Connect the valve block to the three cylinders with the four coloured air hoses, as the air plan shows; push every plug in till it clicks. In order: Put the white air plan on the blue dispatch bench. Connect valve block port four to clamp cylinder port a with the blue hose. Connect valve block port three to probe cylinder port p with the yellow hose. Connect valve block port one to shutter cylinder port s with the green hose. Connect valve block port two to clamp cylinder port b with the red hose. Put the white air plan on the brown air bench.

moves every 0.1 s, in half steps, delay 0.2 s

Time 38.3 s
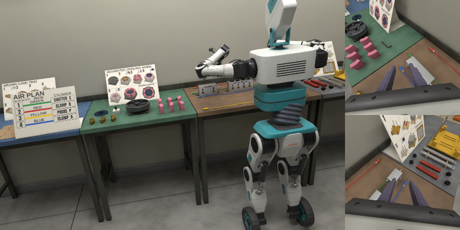C523 R710643777550579535554502416048e739597711 L549643752444579523536498593048e540610680

R498522500496534502505e453488515 L508522503496468498504e532476524
R498520500496534504500e455490511 L508520501498470498500e533484522
R498518500498532504500e459492507 L506518500498474496500e531494518
R498512500500522502500e470496506 L506514500498480498500e525496512
R498508500500512500497e480496505 L504510500500488500500e515496509
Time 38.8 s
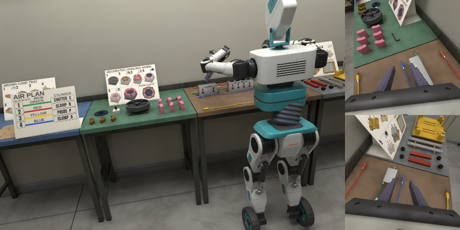C523 R710649777556582513523500403049e726594715 L550649753442581504506499600052e549604687

R500506500500506500500e490496501
L500500500500500498500
L500500500500500498503
hold
hold
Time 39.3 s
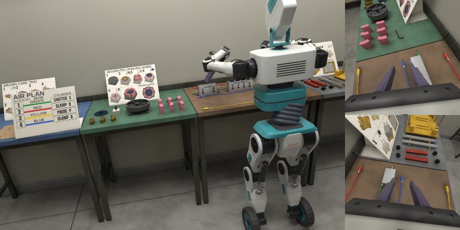C523 R710651777557582508514500401050e721593716 L551651753443582499498500600052e552604689

hold
L500500500500500500503
L500500500500500500494
hold
hold
R506490498500502500479 L498506500500500500504
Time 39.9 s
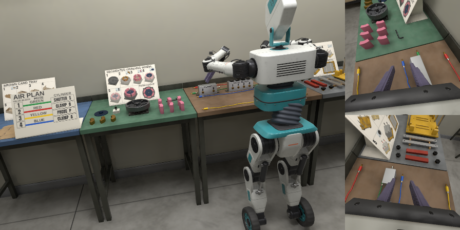C523 R710651777557582508514500401050e721593716 L551651753443582499498500600055e552604689

R510486497500504500500 L498516500500500500494e498498500
R506516498e502500500 L498534500e498498500
R502556500 L498548500500500500494e498502500
R500576502 L496560500e498504500
R500576502 L496564500500498500493e500514498
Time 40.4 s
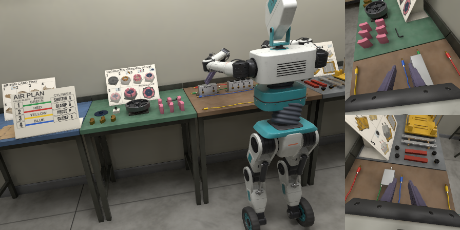C523 R711653777557582507512500401031e722592716 L551656753443582499498500600037e552604689

R500568500 L498560500e504520500
R500562498 L500554500
R500544500 L498538500
R500526500 L498524500
R500512500
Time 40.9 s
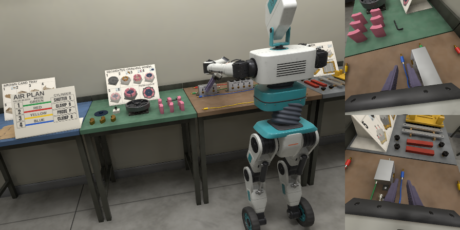C523 R711672777557582507512500401029e721602716 L550672753442582498497500600031e553608689

hold
hold
L500500500
L498500500
R508502501 L492502499
R518506503 L482506499
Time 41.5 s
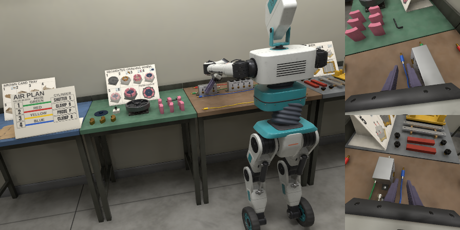C523 R711674777557582507512500401029e720604716 L550674753443582498497500600031e553609689

R534512506 L466512500
R546516507 L454518501
R540520505 L462522500
R526524504 L474522498
R514524503 L486522501
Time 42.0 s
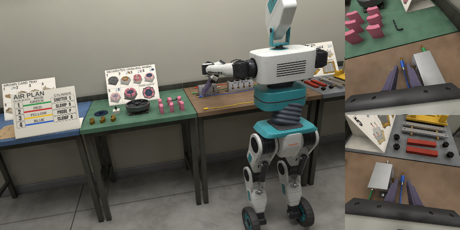C523 R719677778557582507512500401029e724604715 L542677753443582498497500600031e550610687

R508522501500500500500 L492522501
R504516500 L498516500
R502510500 L498510500
L500506500
hold
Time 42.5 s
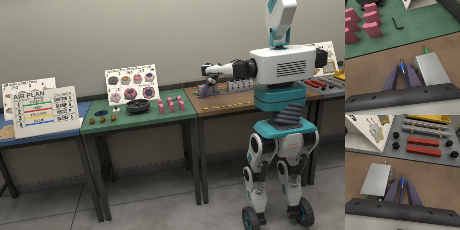C523 R722681779557582507512500401029e726607715 L539682753443582498497500600030e549613686

R502510500500500500471 L500506500500500500470
hold
hold
hold
hold
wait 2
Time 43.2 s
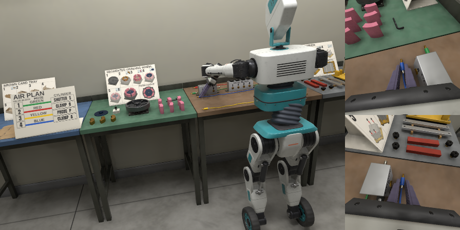C523 R722681778557582507512500401014e725607715 L539682752442582499497500600014e549613686

hold
R504496500 L500494500
R502478494500498502500 L500476494500502500500
R495448480500488500500 L501448482500510500500
R486426467500478500500 L504428470500520500500
R481418461498470500500 L506418464498526500500
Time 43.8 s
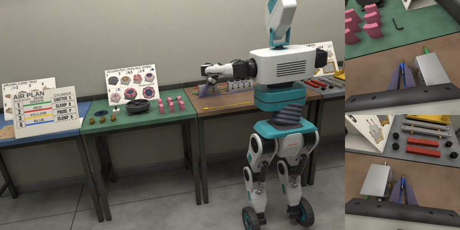C523 R722680778557582508513500401014e728606714 L539680752442582499498500600014e547612685

R477418458498466500500 L508416462498530500500
R471422458498464500500 L508420462498534500500
R467430458498464498500 L508430462498534500500
R459446459498466498500e521466485 L508446464498534500500
R448464461498466500500 L508462468498534500500
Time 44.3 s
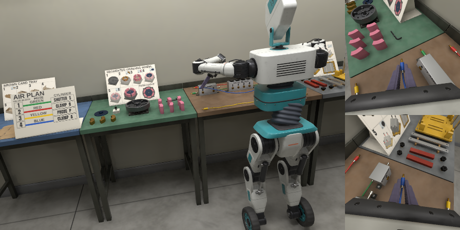C523 R716658768552582524541501409014e743594709 L541658743444582514524499597014e532602674

R440478460498464500500 L510478469500534500500
R436488460498464500500 L510488469500534500500
R434490460498464500500 L510490471500534500500
R434492460500464500500 L512490471498532500500
R434492460500464500500 L512492469498532500500
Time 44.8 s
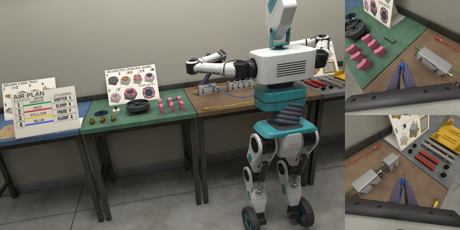C523 R702649757542581540569500428014e745588707 L543649734451581532554500584014e522598660

R434492460498464500500e488484505 L512494473500534500500
R432498465498464502500 L509502483500534500500
R429506477500464500500 L508512495500534500500
R424524497500464500500 L505526510498534500500
R419538513498464500500 L502538524498534498500
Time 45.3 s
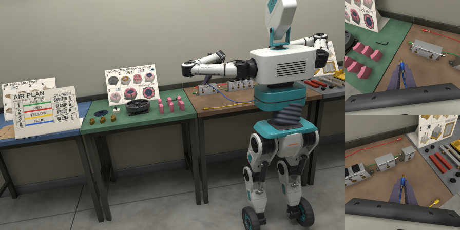C523 R684647746526581552590500456014e741586708 L546647726464581545578500563014e515598646

R418548525498462502500 L502550536500534498500
R416552531500462502500 L501554544502534500500e495508486
R416556535502464502500 L501554546502534500500
R418556535500466502500 L501554546500532500500
R438552536500472502500e473524508 L499552542500522500500
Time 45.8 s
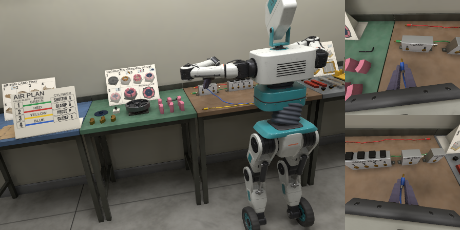C523 R662657749507582557599499489014e731591713 L547658734480582554594500534014e513601639

R459548537502480502500e484520505 L499548540500514500500
R476546536502488502500 L498544536502508500500
R484542533500494502500 L498540532502506500500
R490532525500496500500 L496528524
R495518516 L497516514
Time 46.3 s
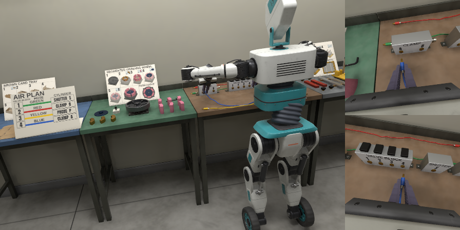C523 R646671759493582557599500512014e724598716 L547672745491582557599500516014e515604644

R498508506 L500506506
hold
L500500500
hold
R500498504 L500500502
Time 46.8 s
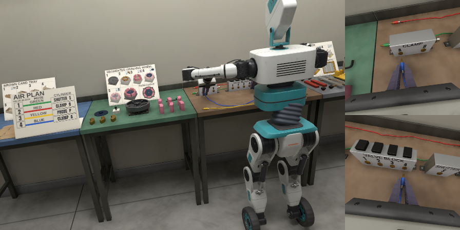C523 R645676763492582557599500514014e722601716 L547676749491582557599500514014e516606646

R499498516 L499500514
R496500526 L498500526
R496502528 L496500528
R498500524 L498500524
R499498516 L497498516
R497500510 L499498510
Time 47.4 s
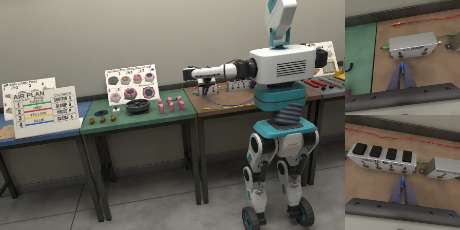C523 R644676768493582557599499514014e721601716 L546677753492582557599500514014e517607650

L501498508
hold
L502498504502502498500
hold
hold
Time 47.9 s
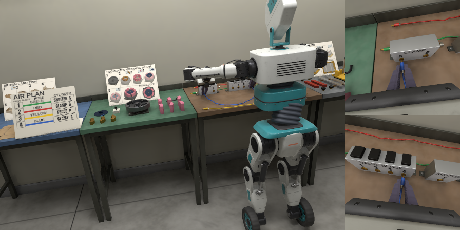C523 R644676770493582557599499513014e720602716 L546677755491582556599501515014e518607652

R499500508 L501498508
R497500514 L501498514
R497500522 L501498522
R496500526 L498498526
R496500528 L498498528
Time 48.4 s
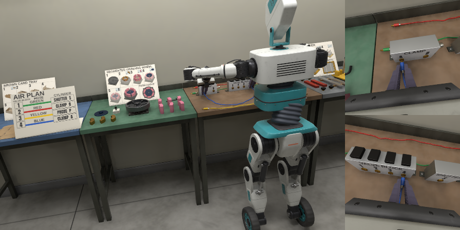C523 R644676771493582557599499514014e720602716 L545677756492582556599500514014e518607652

R496500528 L498498528
R497500522 L499498522
hold
hold
R499500508 L499498508
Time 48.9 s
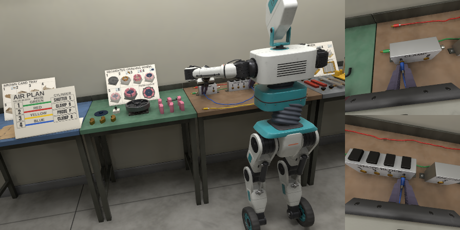C523 R644676772493583556599499513014e718602716 L545677758492583555599500514014e520607655

R500500496 L502498498e493490488
R500500494 L502498494e495494490
hold
hold
hold
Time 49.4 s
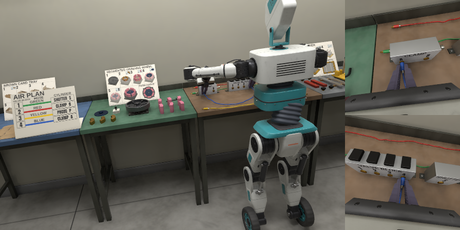C523 R644676772492581557599500514014e720602716 L545677758492582557599500514014e519606653

R500500496500500500515 L502498496500500500515
L502498496500500500514
hold
hold
hold
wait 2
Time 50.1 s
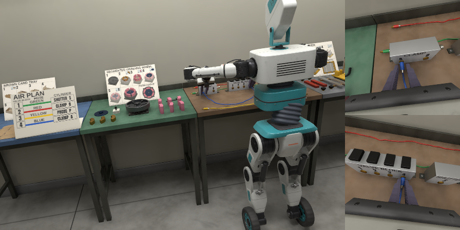C523 R644676772492581558599500514014e720602716 L546677757492582557599500514028e519606653

hold
hold
hold
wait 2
R502488496 L500490496
R503472490 L501478492
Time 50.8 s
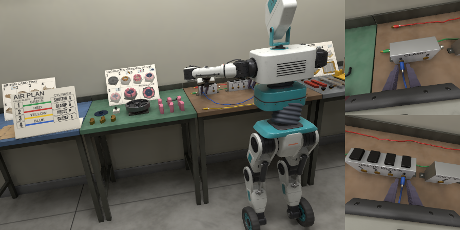C523 R644676772492581558599500514029e720602716 L546677757492582557599500514028e519606653

R503450480e512466499 L501458484e496492494
R508438472498504500504 L502444476500498500504e489478479
R524448466498512500500 L504446466500492500500
R539468462498522502503 L505460458500484502500
R551486459498530502500 L505480452502476502500
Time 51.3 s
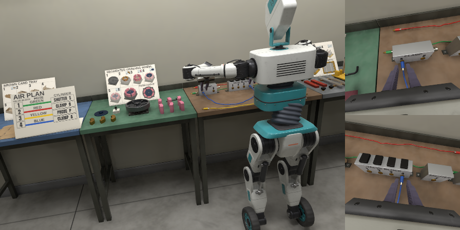C523 R645665767493582557599500511031e722596716 L546666753491581557599500516028e517603650

R557494456498536500500 L504492446504470502500
R559500454498538500500 L506498442502466504500
R559500454498538500504 L506498442502466504504
R561500454496538500500 L506500444502466504500
R559500452496538500506 L504500442502466504500
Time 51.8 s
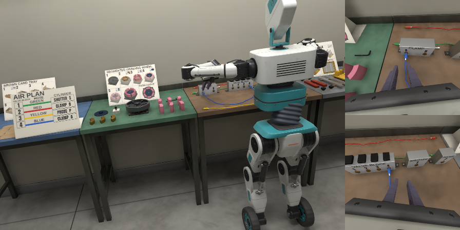C523 R660662755509582556598502481032e727593715 L547662739474580555591502541036e515602645

R559500452498538500500e512498497 L506498442502466502500
R559500452498538500507e518496495 L508498442502466502504
R559500452496538502500e516494493 L506500440502466504500
R557500452496538502500e519476491 L506500440502466504500
R557498452498538500500e515460491 L506498440502466504500e516502533
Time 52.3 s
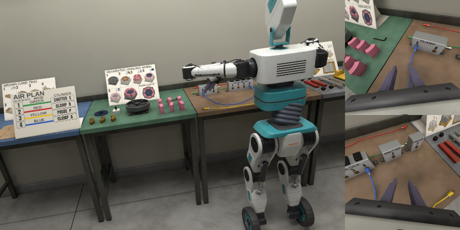C523 R676661741527584548586502448040e732593713 L549661723456577546574502567040e517603649

R557498450498536500505e515468489 L508498438502466504504e520494537
R557498450496536500500e519470487 L508498438502466504500e520490537
R559500450496538500500e523472485 L510500441502466502500e521470541
R557498450496538500500e523470483 L510500441500466502500e527444546
R557498450496538500504e529476482 L508498438500466504505e531434546
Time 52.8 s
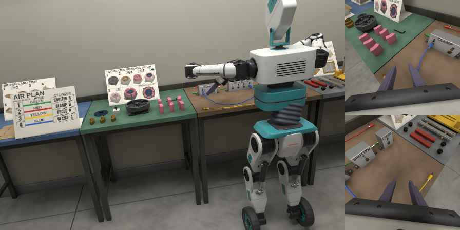C523 R692661728540585534563502422045e737586710 L551661706441574532549502587044e520604657

R555498450498536502500e535492480 L508498436502466504500e535442540
R553500449498536502500e539504479 L508498438502466502500e534456534
R551506453496534500500e539508479 L508508444500468502500e526478530
R547514461496530500486 L505520454500474502484e522496526
R532532474498520500500 L500538472500484502500e517508521
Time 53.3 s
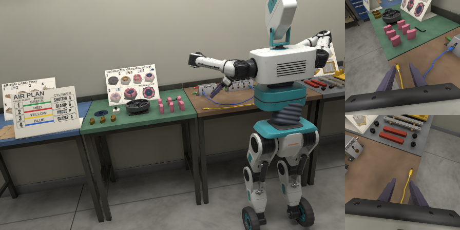C523 R708661714547586517532501405049e747582705 L553660689431571514520500598049e528589668

R517552487500510500481e516554501 L497552488500492500480e503534508
R508552495e514572503 L496550496e496546500
R506540500e508554501 L498536500e496534498
R504524500500500500500e502526500 L500522500e500518500
R500510500 Le500508500
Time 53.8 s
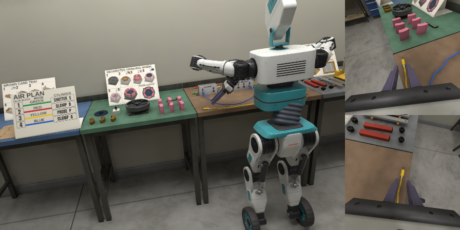C523 R714672709549587510519500402030e754594702 L553672684429570507509500600029e531596673

hold
R500500500
hold
R504502500 L496502502
R512504503500502500500 L488504503500498500500
R526510508500504500500 L474510504500494500500
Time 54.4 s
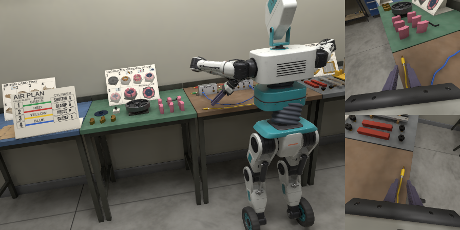C523 R714674709549587510519500402030e754595702 L553673684430571507510500600029e531597673

R539514513500506500500 L457514507500492500500
R539518511500506500500 L459518509500492500500
R530522508 L472522506
R518522505 L484524503
R510520503 L490522501
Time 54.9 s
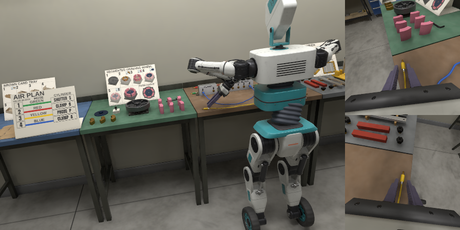C523 R722677711549587508515500401030e760597697 L545676686429571503504500600029e526597667

R506516500 L494516500500500500500
R502510500 L498510500
R500506500 L500506500
R500502500
hold
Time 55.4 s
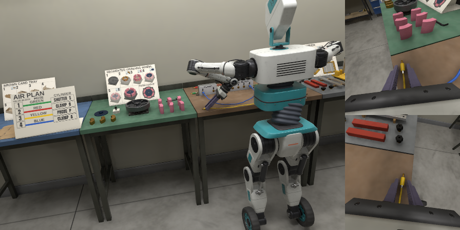C523 R725682712549587507515500401030e762599695 L542681686429571502504500600029e526600666

R500502500500500500471 L500502500500500500471
hold
hold
hold
hold
hold
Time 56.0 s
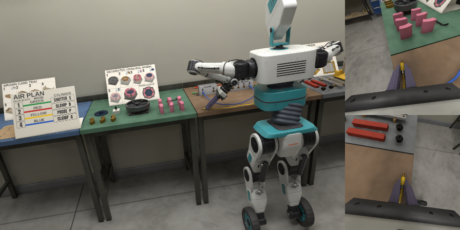C523 R725682712549587508515500401014e762599696 L542681686429570502504500600014e526600666

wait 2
R502488496 L500488498
R502470494 L502470494
R500446502500490500500 L512444503500510500500
R499430510498478500500 L523424516500522500500e502458498
R499424516500470500500 L532414524500530500500e504448500
R499422522500466498500 L538412531500534502500e514434507
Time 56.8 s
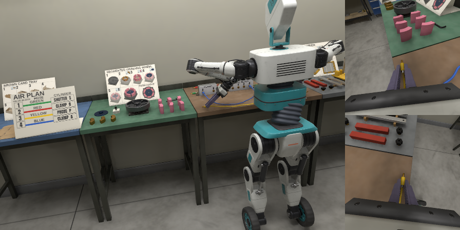C523 R725675711549587509518500402014e763597694 L544675686430571505507500600013e525597664

R498426526500464498500 L546420535500536502500e531414516
R498436528500464500500 L555434542500536502500e539416521
R498450534500464500500 L567454550500534500500e552428529
R498464538500464498500 L578472559500534500500e560440538
R497478544500464498500 L586484564500536500500e561464542
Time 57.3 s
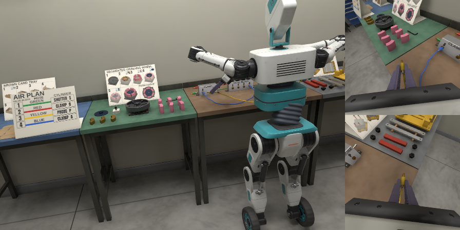C523 R724655717543587524548500412014e769589687 L555653695434570527538500592013e530577667

R497488546500464500500 L590488564500536500500e556482540
R495490546502464502500 L592490564500536498500e550488535
R495490546502464502500 L592490564500536498500e546492529
R495492546500464500500 L590494564500536498500e542496525
R495494546500464500500 L590498564500536498500e541498523
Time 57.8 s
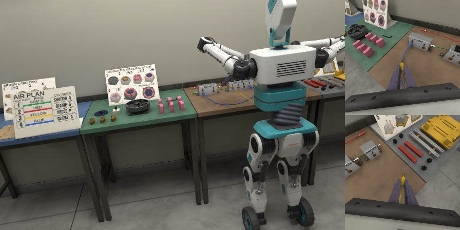C523 R723649729533587537575500434014e773588681 L579647712446570547566501575013e547568678

R495498548502464500500 L586510564502534498500
R495508550502464500500 L582524564502532498500
R494522554500464500500 L580536565500530500500
R492536556500464502500 L578544565500528500500e534542532
R494546558500464502500 L576546563500528498500e532544528
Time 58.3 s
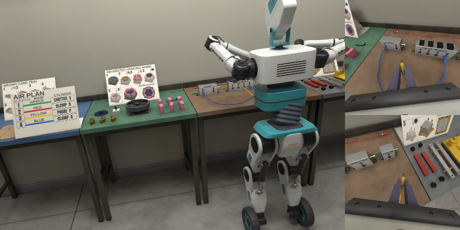C523 R722648742519587546593500463014e776591676 L603649729464570561586500550013e559569686

R494552560502464500500 L576546563502528498500e534540524
R494554562502464500500 L574546563502526498500e537536520
R492556560502466502500 L570548561500526498500e535538518
R492554554500472502500 L551548553500520498500e523536514
R493550546500482500500 L527546546500514498500
